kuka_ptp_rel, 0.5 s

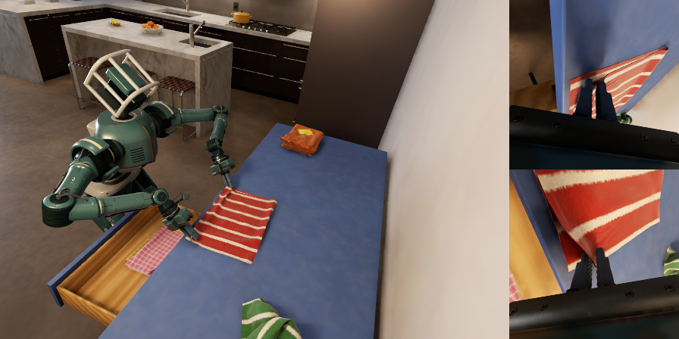R joints 106 62 -115 124 -127 56 -16, 504 -236 861, 64 9 -76, 77 -1 64, 8. L joints 86 52 -93 123 -130 57 167, 496 112 861, 61 -33 -72, 77 0 64, 7. Torso joints 275. Base. Camera 938 -928 1761, -25 78 -57, 93 37 10

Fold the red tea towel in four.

R: PTP_REL {A1 1.53, A2 -0.11, A3 0.75, A4 0.04, A5 3.48, A6 1.64, A7 -1.85}
R: GRIP(29.9)
L: PTP_REL {A1 1.58, A2 -0.58, A3 0.70, A4 -0.15, A5 3.22, A6 2.38, A7 -0.67}
L: GRIP(30.4)
